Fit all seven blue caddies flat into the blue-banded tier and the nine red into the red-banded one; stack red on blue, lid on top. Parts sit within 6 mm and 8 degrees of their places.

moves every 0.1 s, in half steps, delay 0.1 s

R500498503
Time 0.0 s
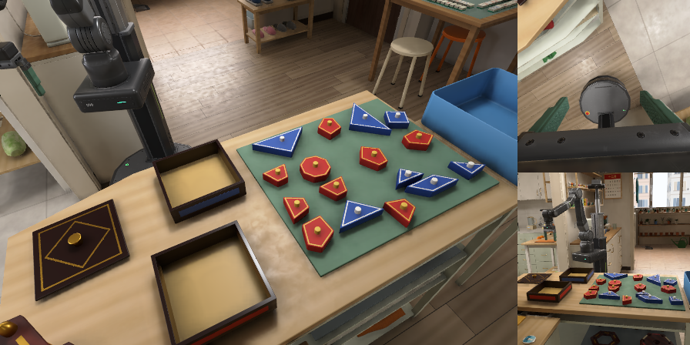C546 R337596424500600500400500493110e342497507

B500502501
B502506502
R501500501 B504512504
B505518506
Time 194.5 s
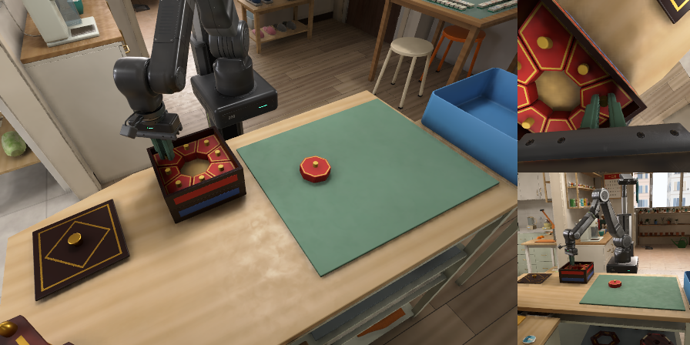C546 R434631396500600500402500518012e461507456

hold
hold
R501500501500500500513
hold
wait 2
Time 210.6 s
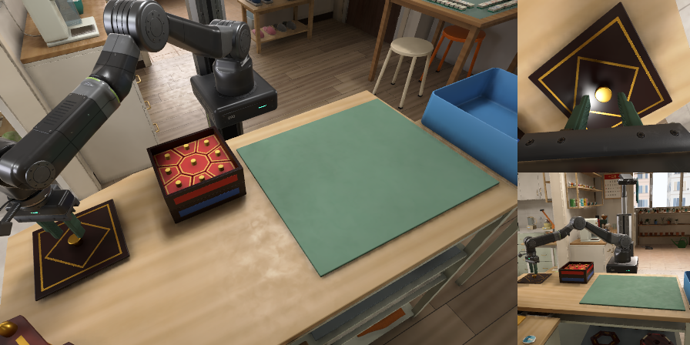C546 R386641343500600500400500498042e434555418

R501536501500502500500
R501530501
R501516504500500500500
R501506504
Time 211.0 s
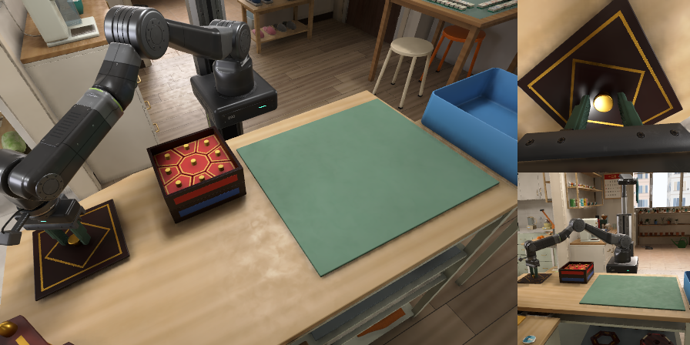C546 R386647343500600500400500499042e433558417

hold
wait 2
R501496501500500500460
R501496501500500500460
R500498503500500500460
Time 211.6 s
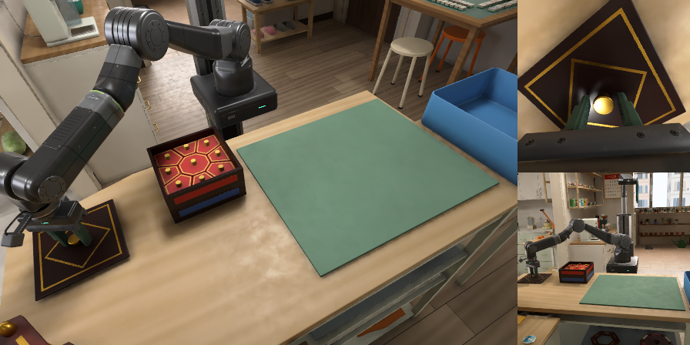C546 R386648343500600500400500499042e433558417

R500498503
hold
R501498501499500501490
R501492501499500501490
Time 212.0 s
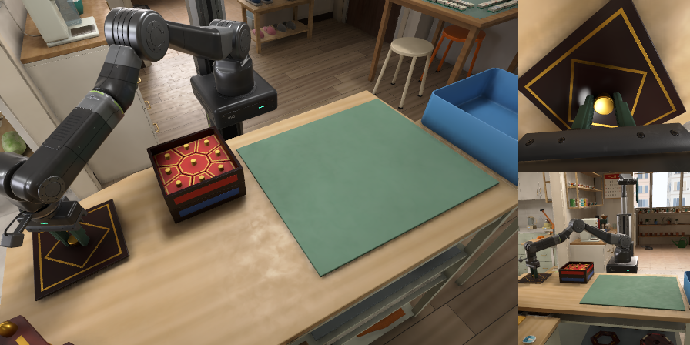C546 R386648343500600500400500499029e433558417

R501482501500500500490
R500458503
R500434503
R504416507
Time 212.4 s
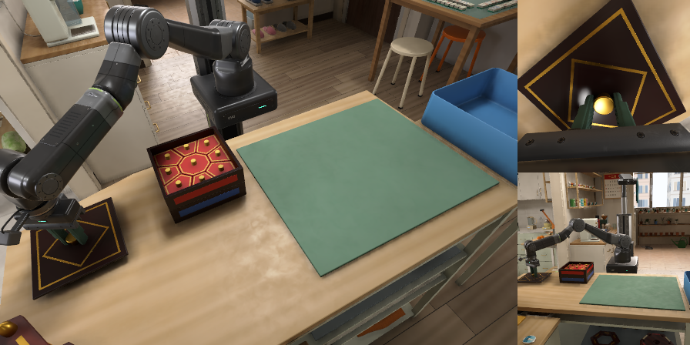C546 R386643343500600500400500499029e434555418

R514412511
R531418523
R550424537500502500500
R564436549
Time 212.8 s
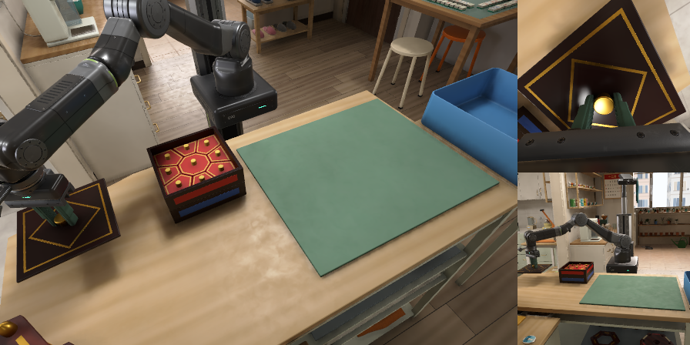C546 R391625347500600500400500499029e439541425

R573458555
R576478557503502500500
R577490556
R576496555501502499500
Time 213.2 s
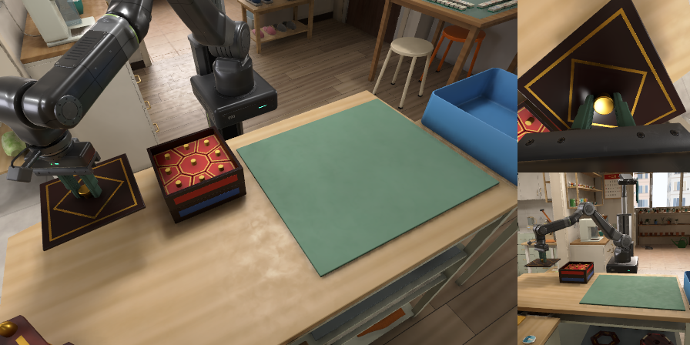C546 R407618358500600501400500501029e449525436

R574496556
R576496557501502499500
R576496557
R576496557500502500500
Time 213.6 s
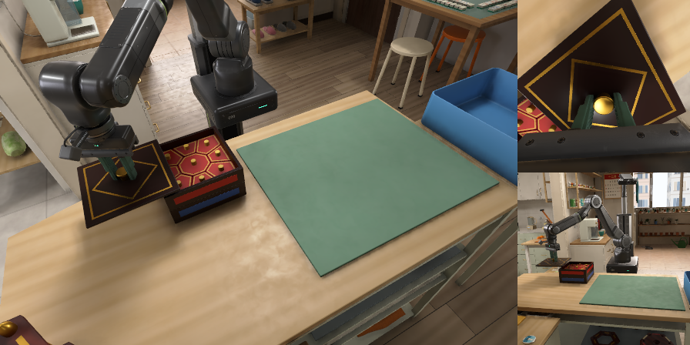C546 R424618370500600502400500502029e457514446

R577496556500502500500
R577496556501502499500
R574496556
R567498552501502499500
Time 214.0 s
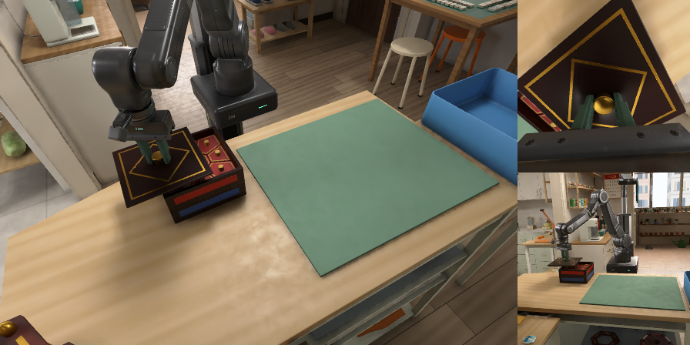C546 R440618382500600502400500504029e465507456

R557504545
R542508532
R525508520
R513504510
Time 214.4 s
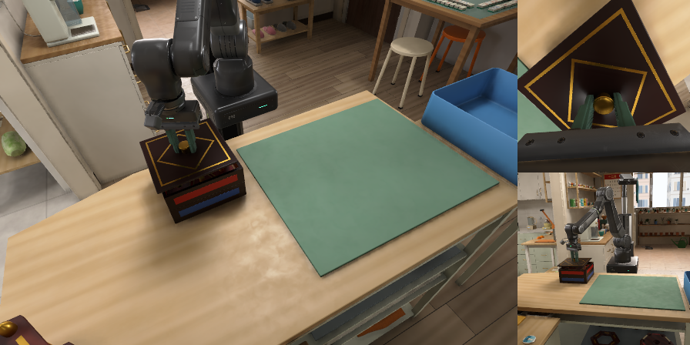C546 R451620390501600502400501505029e469504460

hold
hold
hold
R500498503
R500502503500502500500
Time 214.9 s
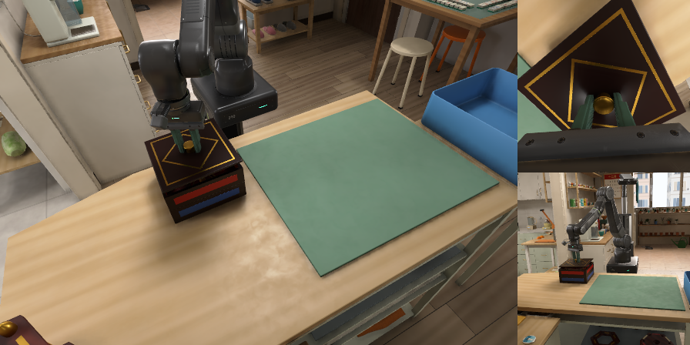C546 R452620391501600503400501505029e469504460

R500504503
R499504501
R499504501
R501504501
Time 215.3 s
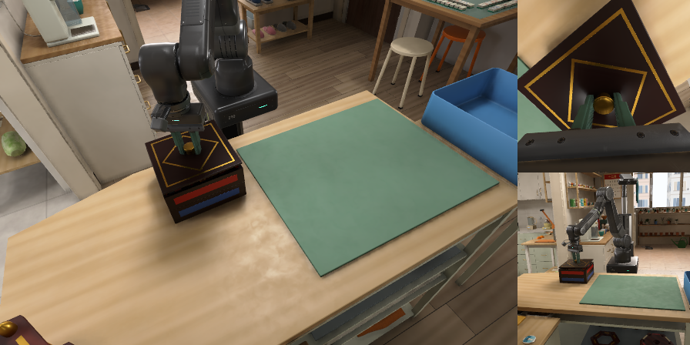C546 R452622391501600503400501506029e469505459

R501502501
R500500497
R499500499
R500502500499500501500
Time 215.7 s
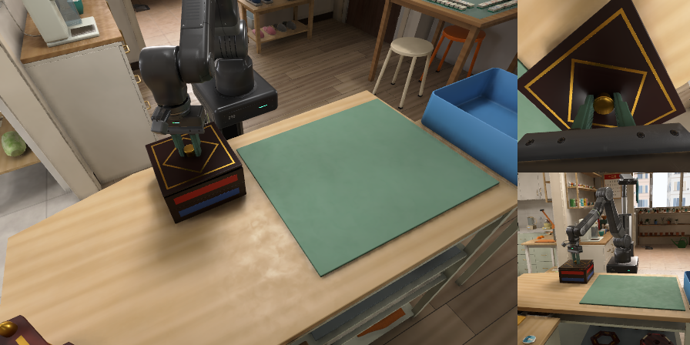C546 R452623390501600503400501505029e469506458

R500506503497500503500
R501506504496500501500
R501504504
hold
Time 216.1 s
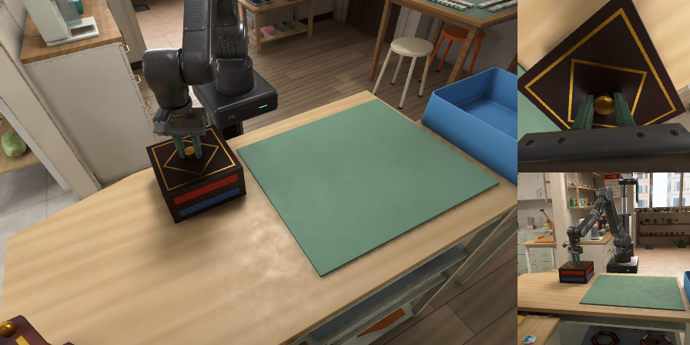C546 R452625390500600500400500505029e470506458

hold
R500496503
hold
hold
hold
R501498501500500500535
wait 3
